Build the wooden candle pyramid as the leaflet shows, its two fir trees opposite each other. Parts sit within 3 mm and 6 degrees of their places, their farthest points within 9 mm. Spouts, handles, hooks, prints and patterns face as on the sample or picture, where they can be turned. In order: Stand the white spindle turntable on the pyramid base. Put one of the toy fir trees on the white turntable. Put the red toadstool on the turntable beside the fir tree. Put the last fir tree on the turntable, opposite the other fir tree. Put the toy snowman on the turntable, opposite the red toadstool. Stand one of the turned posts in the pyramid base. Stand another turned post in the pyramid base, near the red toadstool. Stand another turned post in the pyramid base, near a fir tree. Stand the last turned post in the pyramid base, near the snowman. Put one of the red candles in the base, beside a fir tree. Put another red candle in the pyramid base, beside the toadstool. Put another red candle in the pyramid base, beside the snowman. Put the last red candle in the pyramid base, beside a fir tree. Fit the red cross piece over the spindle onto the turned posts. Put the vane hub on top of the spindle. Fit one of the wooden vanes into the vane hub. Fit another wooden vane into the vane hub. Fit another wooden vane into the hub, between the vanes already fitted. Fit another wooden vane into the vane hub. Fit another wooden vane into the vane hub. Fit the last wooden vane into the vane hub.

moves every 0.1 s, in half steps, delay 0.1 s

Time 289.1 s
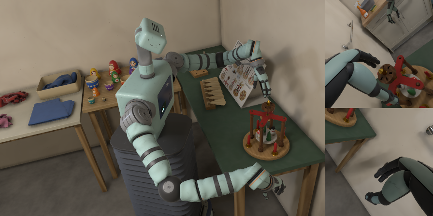C535 R568738426500600500590500543035t512515604i518563606m504563605e475701415 L584695541498600499468500595077t513506605i518416606m504416605e551688620

hold
hold
hold
L498498501
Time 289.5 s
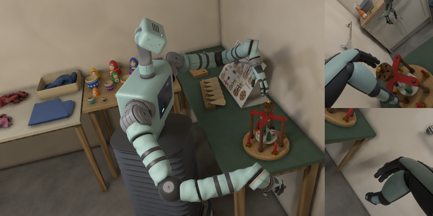C535 R568738426500600500590500543035t512515604i518563606m504563605e475701415 L584695542497600500469499595077t513506605i518416606m504416605e550687621

Li499499500m500505500
Lt500502499i498497499m500524494
Lt500504499i496496499m500542476
Lt500505499i496496499m501539464
Li498497499m499523467
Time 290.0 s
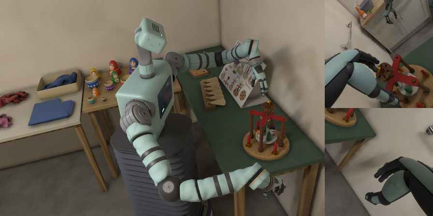C535 R568738426500600500590500543035t512515604i518563606m504563605e475701415 L584695542497600500469499595064t513508604i516413605m505450592e550687621

Li498498499m500508482
hold
Lm501500495
L497498503t500497501i499503501
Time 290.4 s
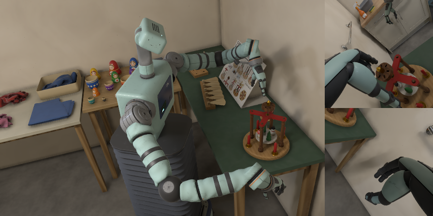C535 R568738426500600500590500543035t512515604i518563606m504563605e475701415 L584695542497600500469499595060t513511603i513412604m504464567e550687621

L490506513t499492501i499508501
L480516529t500489501i500512501
L467528551500502500500t500488500i500512500
L457538570500506500500t500489500i500510500
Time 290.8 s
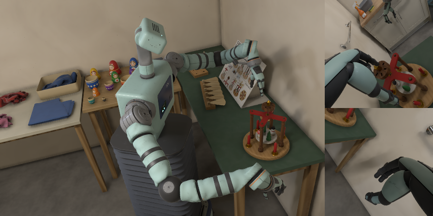C535 R568738426500600501590500543035t512515604i518563606m504563605e475702415 L581698546497600500469500595046t513502605i513423606m505463563e546690627

L451546579498508501500t500488500i500511500e435536569
L448550585500510503500t500486500i500512500e426536567
L448550585500510503500t500488500i500511500e419530565
L448548585500510503500t500490500i500505500e415526560
